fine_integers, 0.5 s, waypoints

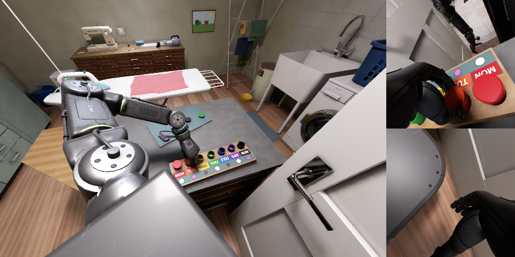R 41 -260 355, -49 -8 -87, 87 -2 -48, 81, tips 13 -10 103, 18 89 104, 3 90 105, -11 90 102, -24 88 86. L 287 293 835, 0 0 -100, 6 100 0, 35, tips 12 -16 104, 20 -63 105, 6 -63 105, -8 -35 47, -18 -35 43. Base. Head 48 47. Camera 104 60 1362, 46 51 -73, 74 -67 0
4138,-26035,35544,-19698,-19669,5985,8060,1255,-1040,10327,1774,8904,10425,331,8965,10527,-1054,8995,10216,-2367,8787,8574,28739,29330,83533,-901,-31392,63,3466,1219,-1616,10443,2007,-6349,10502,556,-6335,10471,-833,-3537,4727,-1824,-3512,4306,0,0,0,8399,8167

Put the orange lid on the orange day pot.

4128,-26032,35546,-19696,-19670,5981,8060,1252,-1034,10330,1776,8898,10428,330,8961,10528,-1056,8989,10218,-2368,8783,8577,28753,29376,84823,-906,-31390,64,4319,1230,-1162,10448,2024,-6729,10544,556,-6704,10488,-840,-3553,4704,-1796,-3513,4304,-5,2,-1,8392,8165
